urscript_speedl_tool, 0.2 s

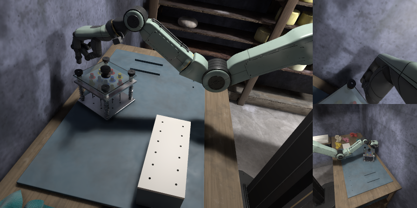R -234 419 691, -34 94 -5, -92 -33 20, 0, tips 27 53 97, 23 58 149, 8 52 90, -14 48 80. Base. Camera 1493, 8 66 75, 99 -12 0

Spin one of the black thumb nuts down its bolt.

speedl(in_tool([0.002, 0.000, 0.007, 0.03, -0.04, -0.04]), a=5)
rq_move(255)
set_thumb([0.000, 0.000, 0.000])
set_index([0.000, 0.000, 0.000])
set_middle([0.000, 0.000, 0.000])
set_ring([0.000, 0.000, 0.000])
set_base([0.000, 0.000, 0.00])
